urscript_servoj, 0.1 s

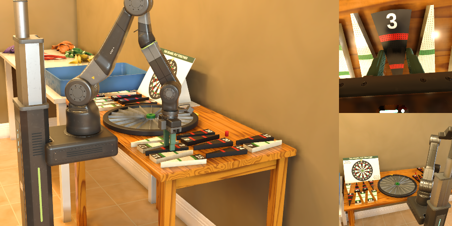R joints 37 40 109 0 31 -37, 327 -279 29, 0 0 -100, 0 -100 0, 40. Torso joints 446. Base. Camera -553 -1919 700, 45 85 -28, 88 -47 2
servoj([0.6395, 0.6975, 1.9041, 0.0067, 0.5411, -0.6409])
rq_move(163)
set_torso([0.446])
set_base([0.000, 0.000, 0.0000])

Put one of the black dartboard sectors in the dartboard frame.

servoj([0.6335, 0.6363, 1.9013, 0.0065, 0.6055, -0.6564])
rq_move(186)
set_base([0.000, 0.000, -0.0001])
